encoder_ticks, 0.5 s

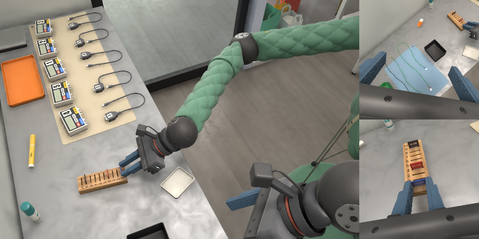R joints 72 -7 -79 83 -155 65 57, 790 456 39, 67 49 -55, 59 -81 0, 23. L joints 70 115 -38 127 -86 74 7, 471 656 372, 66 17 -73, -9 -95 -30, 110. Torso joints 491. Camera 473 851 892, 21 -57 -79, -94 -35 0
2867,1970,1150,2994,281,2782,2699,23,2844,3361,1610,3488,1070,2892,2129,110,491

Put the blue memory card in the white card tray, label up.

2881,1967,1163,2997,302,2801,2692,0,2844,3361,1610,3489,1070,2892,2130,110,491
